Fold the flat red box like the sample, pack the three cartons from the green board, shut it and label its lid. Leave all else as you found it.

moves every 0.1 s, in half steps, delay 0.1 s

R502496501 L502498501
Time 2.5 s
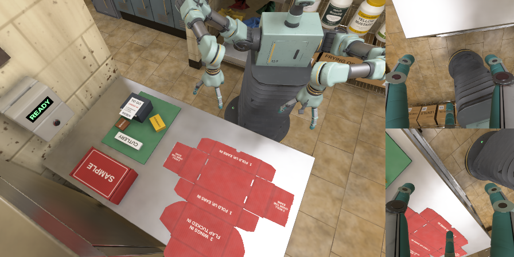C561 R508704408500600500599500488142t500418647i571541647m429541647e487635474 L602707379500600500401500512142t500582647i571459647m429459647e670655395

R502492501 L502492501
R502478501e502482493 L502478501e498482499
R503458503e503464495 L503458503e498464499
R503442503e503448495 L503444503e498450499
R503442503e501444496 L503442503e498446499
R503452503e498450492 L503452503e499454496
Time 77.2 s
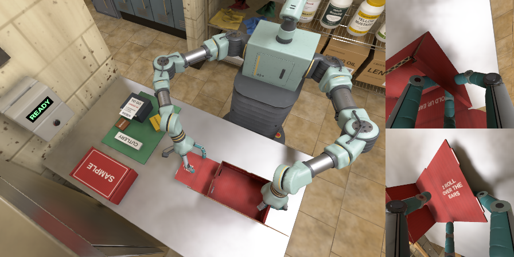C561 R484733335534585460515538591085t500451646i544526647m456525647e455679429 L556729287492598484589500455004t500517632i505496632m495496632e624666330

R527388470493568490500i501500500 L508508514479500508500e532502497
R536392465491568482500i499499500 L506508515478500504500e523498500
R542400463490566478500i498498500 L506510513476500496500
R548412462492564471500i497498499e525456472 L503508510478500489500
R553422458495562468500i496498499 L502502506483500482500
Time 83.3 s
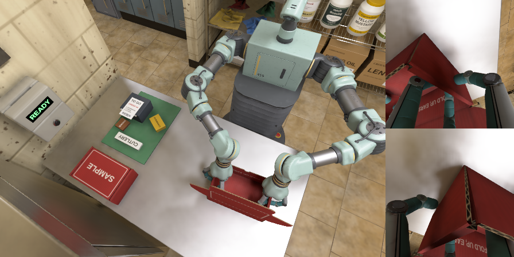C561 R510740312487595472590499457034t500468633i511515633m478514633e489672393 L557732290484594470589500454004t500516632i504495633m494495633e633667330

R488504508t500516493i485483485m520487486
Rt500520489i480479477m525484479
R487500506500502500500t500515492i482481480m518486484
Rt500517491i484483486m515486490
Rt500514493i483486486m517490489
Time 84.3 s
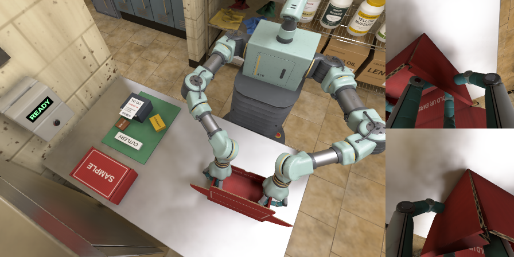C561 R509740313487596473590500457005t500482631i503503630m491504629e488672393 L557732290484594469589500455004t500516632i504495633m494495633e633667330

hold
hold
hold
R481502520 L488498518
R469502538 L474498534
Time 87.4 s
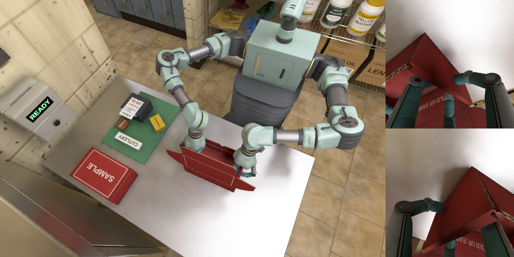C561 R484737344489596475590499457014t500478631i507507632m488508632e461666422 L532732320483594470587500452004t500516632i504495633m495495633e612663333

Rt500499501i511504500
Ri503500501
R502496501
Ri498499501
hold
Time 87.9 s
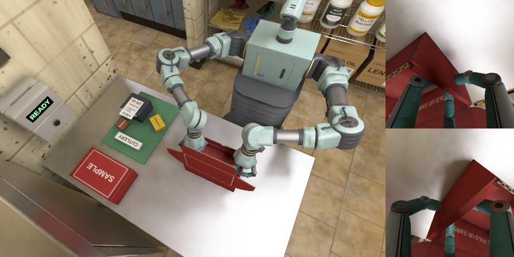C561 R484733343491597477590498457037t500474633i523513633m477514633e462665421 L532732320483594470587500451004t500516632i504495633m495495633e612663333

R502488501501500498500m500499500
R503476503501502498500
R501452504503502495500
R504432505504504493500
R509424504506504490500
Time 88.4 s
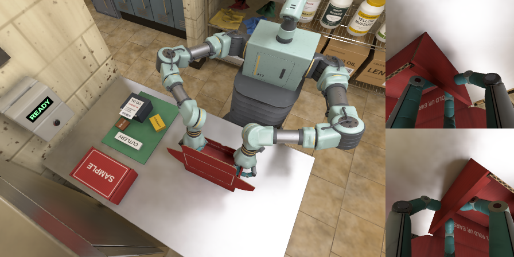C561 R484729344493597478590497457036t500474633i522513633m477513633e462663422 L532732320483594470587500451004t500516632i504495633m495495633e612663333

R520430497505502488500
R534450488504500484500
R541470484504498484500
R536496486503498487500
R525514491502500491500
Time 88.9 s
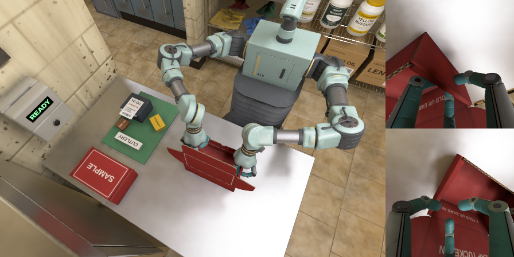C561 R489718342502598481589490456036t500474633i522513633m477513633e465658420 L532732320483594470587500451004t500516632i504495633m495495633e612663333

R513526496
R506530500
R502528501
R501526502
R502526501
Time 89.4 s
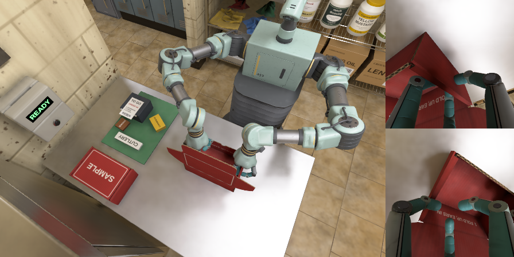C561 R491723341505598482589488455035t500475632i522513633m477513633e465662418 L532732320483594470587500451004t500516632i504495633m495495633e612663333

R502532501
R502540501t500498503
R502544501t500497504
Rt500496506
R504542501t500495507
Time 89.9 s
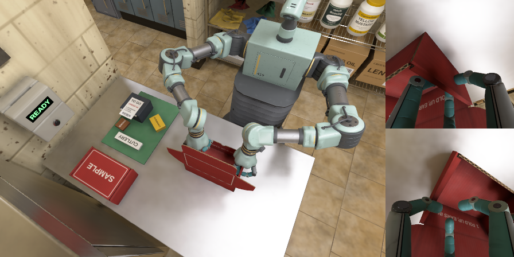C561 R491725341502598481589489455034t500477628i522513633m477513633e465662418 L533732320483594470587500451004t500516632i504495633m495495633e612664333

Rt500494508
Rt500494509
Rt500493510
hold
Rt500492510 Lt500490493i487509488m513508488
Rt500491511 Lt500500499i499500500m501500500
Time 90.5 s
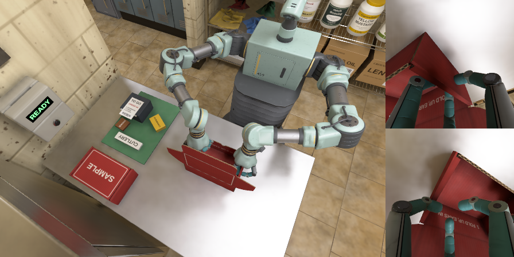C561 R491724341501598482589491455034t500477629i522513633m477513633e466662417 L533732320483594470587500451004t500516632i504495633m495495633e611664333

Lt500502500i501499500m499499500
Rt500490511 Lt500503500i502498500m498498500
Rt500489511 Lt500503499i502498499m497498499
Lt500506499i509495499m491495499
Rt500488511 Lt500512501i515492499m486493500
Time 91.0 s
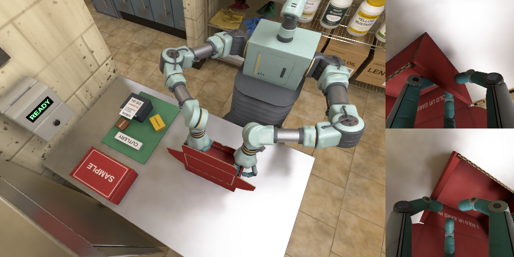C561 R491724341500598481589491455034t500477631i522513633m477513633e466662417 L533732320483594470587500451010t500520632i507494633m492494633e611664333

Rt500488510 Lt500507501i514494500
Rt500487510 Lt500501500
hold
Rt500487510
Rt500487510 Lt500499500
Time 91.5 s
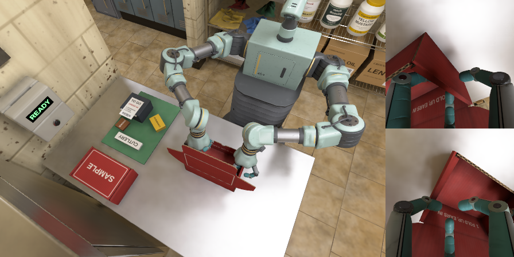C561 R491724341500598482589491455035t500475632i522513633m477513633e466662417 L533732320483594470587500451036t500527632i522487633m478487633e611664333

Rt500486510
hold
Rt500486509
hold
R499536504 L498496499
R500514506 L498488499
R500492506 L498472499
R500470508t500488507 L498452501
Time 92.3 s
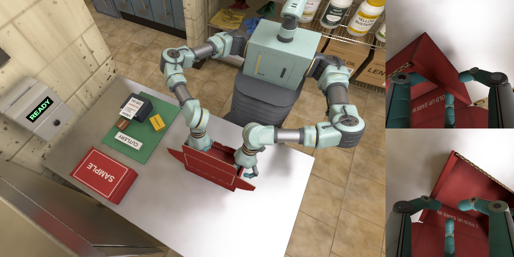C561 R492724341500598482589491455037t500473634i522513633m477513633e466661417 L533731320483594470587500451036t500526632i522487633m478487633e611663333

R498462509498502492500t500491504 L504434505
R500464508t500497501 L509424510502502499500
R500470508t500507495 L526422520507508496500
R501476510500500500500t500511493 L546426533512514492500
R492472515503500503500 L566436542520520490500
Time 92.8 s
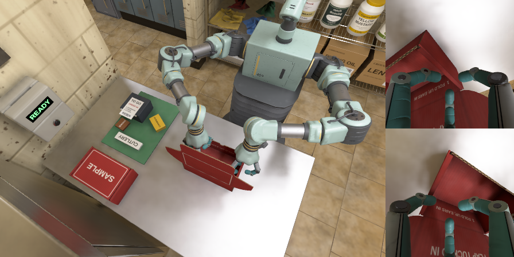C561 R491718342504598482588488455042t500464639i522513633m477513633e466659419 L533720321483594471587500450036t500526632i522487633m478487633e614656335

R482460524504502505500t500505497 L580444550524524489500
R468456540508504512500t500502498 L577456547524524489500
R453460557512510520500t500501499 L563466541518518491500
R439472571519516530500 L541478528512512492500
R428484578525522537500e514448519
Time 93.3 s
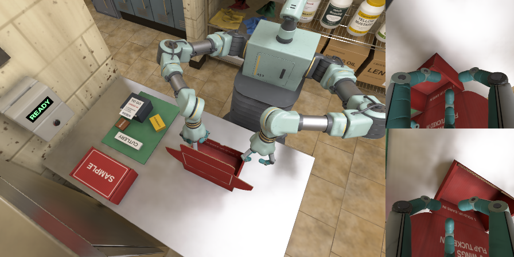C561 R487712347498599486588495453036t500474633i522513633m477513633e465653423 L548709329487598487579502438036t500526632i522487633m478487633e626649335

R424494584528524542500e518448514
R420498587531526543500 L502498501
R422498586531526543500
R426498583528526540500
R437496572524522535500
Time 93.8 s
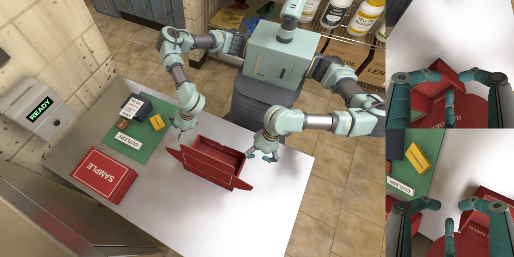C561 R470710365471595507576528441036t500474633i522513633m477513633e468643428 L550708331489599490577502436036t500526632i522487633m478487633e627648336

R453498555518516526500
R470498535511510518500
hold
R496496507504502505500
hold
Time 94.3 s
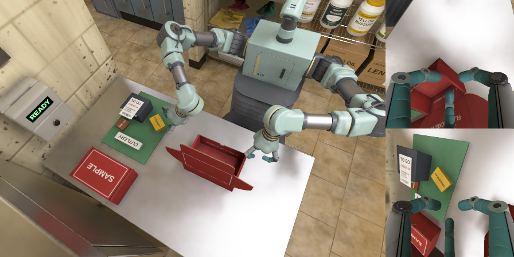C561 R460710376456587522563547438036t500474633i522513633m477513633e469639429 L550708331489599490577502436036t500526632i522487633m478487633e627648336

hold
R502498501500500500500
Lm499500500
Lt500506506i506497505m494497505
Lt500521513i521488514m479488514
Lt500541515i533481515m467481515
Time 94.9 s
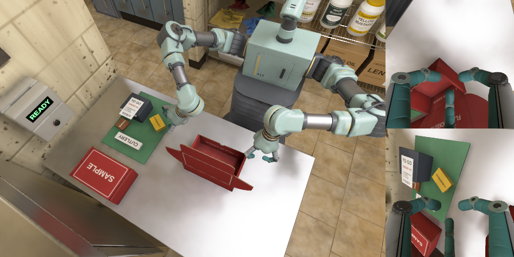C561 R460710376456587523562548438036t500474633i522513633m477513633e470639428 L550708331489599490577502436038t500528634i523486634m476486634e627648336

Lt500542508i538479508m462478508
Lt500533501i526485501
Lt500518498i517490498m483490498
Li508495498m492495498
hold
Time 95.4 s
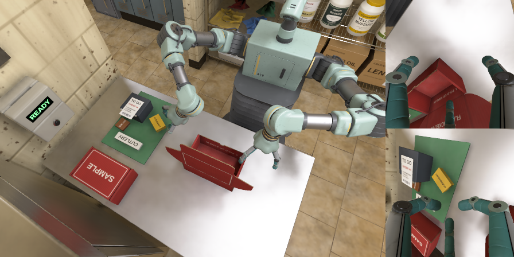C561 R460710376456587523562548438036t500474633i522513633m477513633e470639428 L550708331489599490577502436140t500579647i567461648m433461648e627648336

Ri501500500
Rt500494506i506503506m495504506
Rt500479513i521512514m480512514
Rt500459515i533519515m468519515
Rt500458508i537522508m463522508
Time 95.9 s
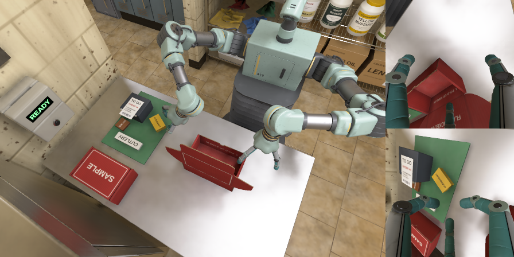C561 R460710376456587523562548438051t500466639i529517640m471517640e470639428 L550708331489599490577502436142t500582647i571459647m429459647e627648336

Rt500467501i526515501
Rt500482498i517510498m482510498
Ri508505498m491505498
Rt500497499
hold
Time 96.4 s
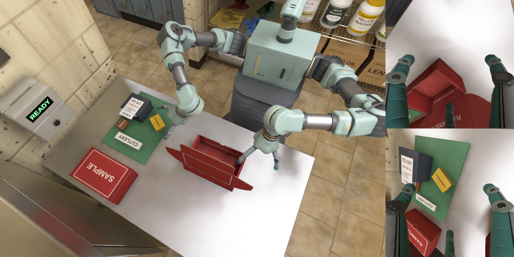C561 R460710376456587523562548438142t500419647i570540647m430540647e470639428 L550708331489599490577502436142t500582647i571459647m429459647e627648336

R501488502e503494495 L502488501e496490501
R501472502e503478495 L502472501e496474501
R502452501e503460495 L501452502e496458501
R502436501e503448495 L501436504e496446501
R503434503e503444495 L501434504e496444501
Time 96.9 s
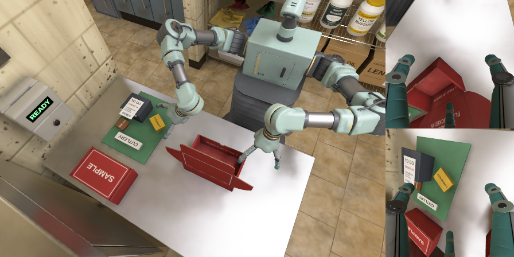C561 R460706376456587523562548438142t500418647i571541647m429541647e470636429 L550704331489599490577502436142t500582647i571459647m429459647e627645336

R502438501e503446495 L503438503e496446499
R502442501e502448493 L502444501e498448499
R502452501e500454492 L502452501e497454497
R501468502e497468490 L502468501e496468495
hold
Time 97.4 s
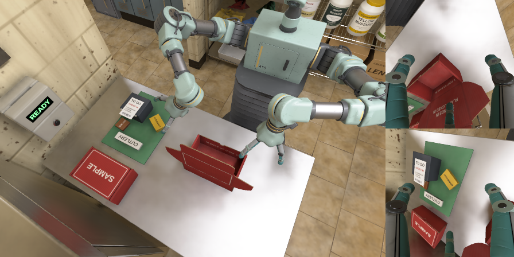C561 R460694376456587523562548438142t500418647i571541647m429541647e470624429 L550692331489599490577502436142t500582647i571459647m429459647e627633336

hold
hold
hold
hold
hold
B501494505
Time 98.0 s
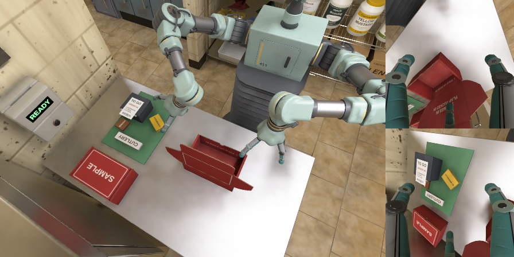C561 R460693376456587523562548438142t500418647i571541647m429541647e470622428 L550691331489599490577502436142t500582647i571459647m429459647e627631336

B504481514
R499498502 B507466525
B509455533
L483498507 B511450536
B511451535
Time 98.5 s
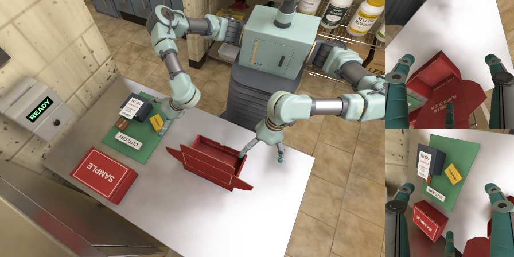C561 R455692370454586520566549442142t500418647i571541647m429541647e459622424 L547691332489599490581503441142t500582647i571459647m429459647e622631342

B509459530
B505471522
B502487511
hold
hold
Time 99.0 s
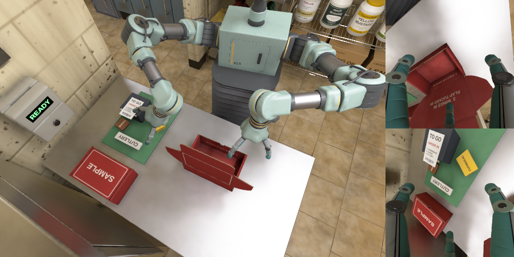C561 R442693363453587516571548449142t500418647i571541647m429541647e445622416 L538691334491599489586502449142t500582647i571459647m429459647e615631350

hold
hold
hold
hold
hold
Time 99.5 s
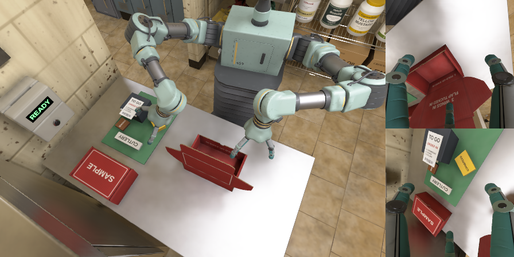C561 R444693363453587516571548449142t500418647i571541647m429541647e445622417 L540691333491599489586502449142t500582647i571459647m429459647e615631350

hold
hold
hold
hold
hold
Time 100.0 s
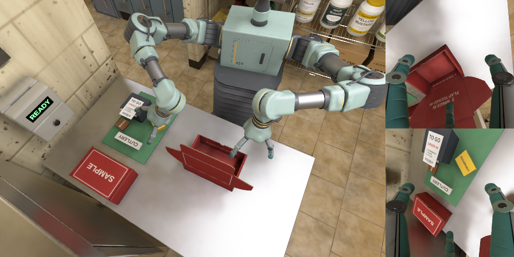C561 R444692363453587516571548449142t500418647i571541647m429541647e445622417 L540690334491599489586502449142t500582647i571459647m429459647e615631350

R493508506498502499500t500504500i498498500m503498500
R482522509495506495500t500512500i490494500m510494500
R463546517489514491500t500512500m510494500
R444568522486522485500t500510499i491495499m509495499
R425582529482526480500t500506499i491495499m509495499
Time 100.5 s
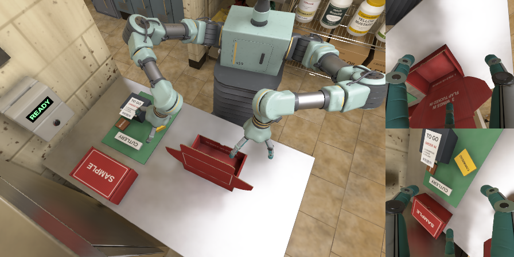C561 R441696364455588515570545445127t500428647i562536647m438536647e442624419 L540691334491599489586502449142t500582647i571459647m429459647e615631350

R410582535479530477500t500505500i491495500m510494500
R397566539479532477500t500505500i490494500m511494500
R386548544481532476500t500506500i490494500m510494500
R378526546483532476500t500508500i496498500m504497500
R373514550483534476500t500508500i496498500m503498500
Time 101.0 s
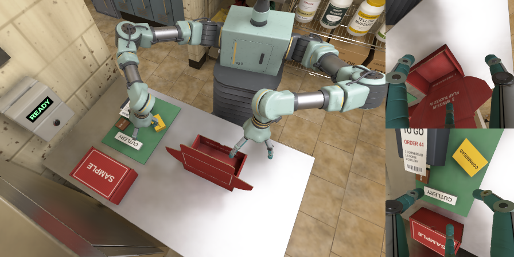C561 R423711371472595510562527427099t500438646i548528647m452528646e426639432 L539691334491599489586502449142t500582647i571459647m429459647e615631350

R371510551483534476500t500508500
R371516551485534475500t500504500i488493499m512493499
R378528546487532477500t500499500i499499500m501500500
R389536541490530478500t500501500i498499500m502499500
R416534534491524484500t500502500i504502500m495503500
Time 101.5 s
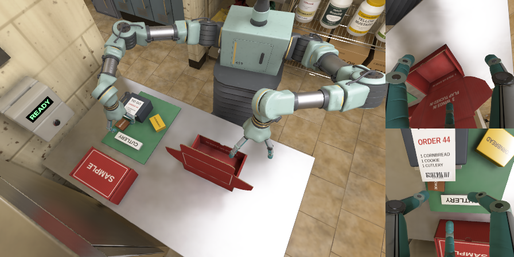C561 R397716381491600504546507412081t500447646i540523646m460523646e418649447 L539690334491599489586502449142t500582647i571459647m429459647e615631350

R442526524494518487500m497502500
R471512514
R488504508
hold
hold
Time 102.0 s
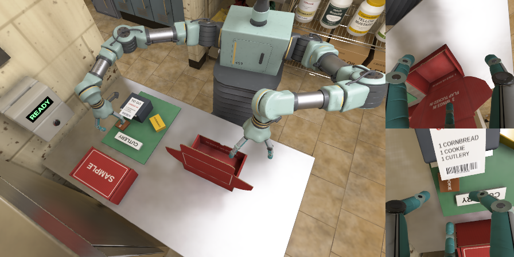C561 R385721385501600500535500406086t500448646i543525646m456526646e417654448 L539691334491599489586502449142t500582647i571459647m429459647e615631350

hold
hold
hold
R504494501
R506494500
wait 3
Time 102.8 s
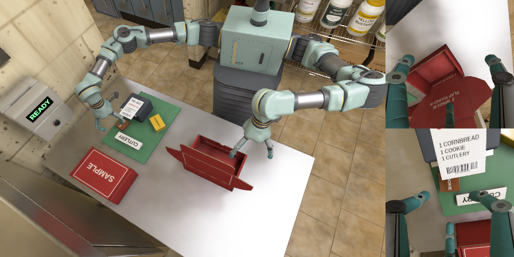C561 R385721385500600500535500406086t500449646i544525646m456526646e417654448 L539691334491599489586502449142t500582647i571459647m429459647e615631350

hold
R503502503
R504512505
R504530507498502501500
R506544507
R507554509498504501500
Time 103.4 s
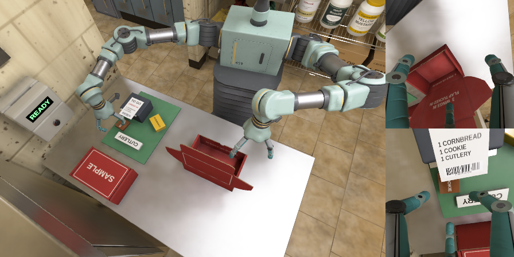C561 R386724385500600500535500406086t500449646i544525646m456526646e417655449 L539691334491599489586502449142t500582647i571459647m429459647e615631350

R507558509
R507554510e499522496
R507546510
R507536510
R507528510
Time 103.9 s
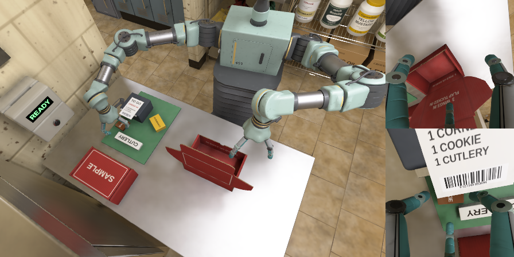C561 R386736387500600500534500406086t500449646i544525646m456526646e416660450 L539691334491599489586502449142t500582647i571459647m429459647e615631350

R506518507
hold
hold
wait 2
Rt500509500i492496500m507496500
Rt500512500i489494500m511494500
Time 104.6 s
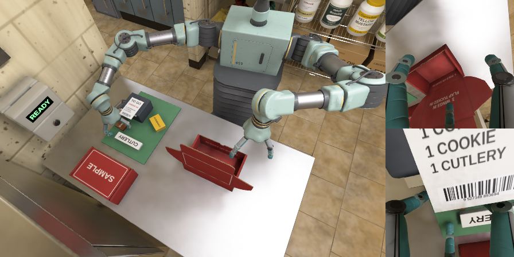C561 R387739388500600499534499406086t500449646i544525646m456526646e415662450 L539690334491599489586502449142t500582647i571459647m429459647e615631350

Rt500512500i490494500m510494500
Rt500501500i498499500m502499500
Rt500504499i495496499m504497499
Rt500507498i491493498m508495498
Rt500509498i490493497m510494497
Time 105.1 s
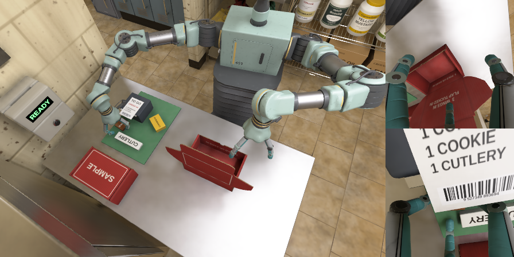C561 R387739388500600499534499406066t500458646i535521646m465520646e415662450 L539691334491599489586502449142t500582647i571459647m429459647e615631350

Rt500510498i489492497m509495498
Rt500511498i490490497m506497499
hold
Ri492488498
hold
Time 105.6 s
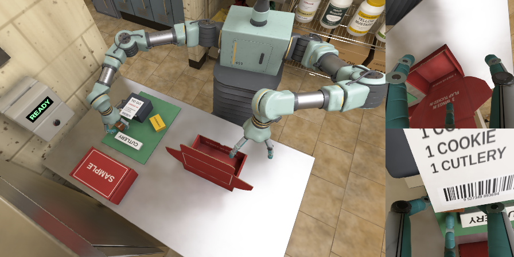C561 R387739388500600499534499406053t500462646i531522646m477514644e415662450 L539691334491599489586502449142t500582647i571459647m429459647e615631350

hold
R502480499
R498464494
R493448483i493487497
R490438472
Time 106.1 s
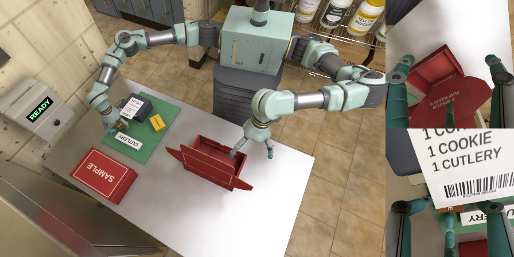C561 R386737387500600499534499406052t500462646i531522646m477513644e416661450 L539691334491599489586502449142t500582647i571459647m429459647e615631350

R491424469
R498410469
R516408477501492502500
R545418481501484502500
R583440485501470502500
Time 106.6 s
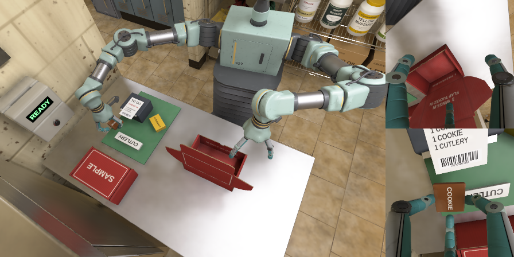C561 R385723381500600499535499406052t500461646i531521646m477513644e418655445 L539691333491599489586502449142t500582647i571459647m429459647e615631350

R614462485500458500500i493487497
R636478483500450500500
R645486483500446500500e505478496
R648490481500444500500
R648490481500444500500
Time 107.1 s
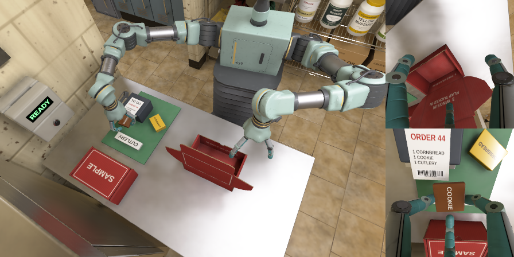C561 R406715377499600499559500419052t500461646i532520646m477513644e418649447 L539690334491599489586502449142t500582647i571459647m429459647e615631350

R651490483502444499500
R651488483502444499500
R648488481499444498500
R648490481499444498500i494487497
R648490480499444498500
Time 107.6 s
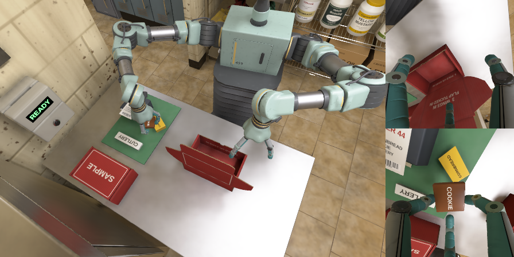C561 R436713373499600500586501449052t500461646i532520646m477513644e421645441 L539691334491599489586502449142t500582647i571459647m429459647e615631350

R647490478502444499500e543474422
R641492469500444500500
R636492458500444500500
R628494444500446500500
R619496429500446500500
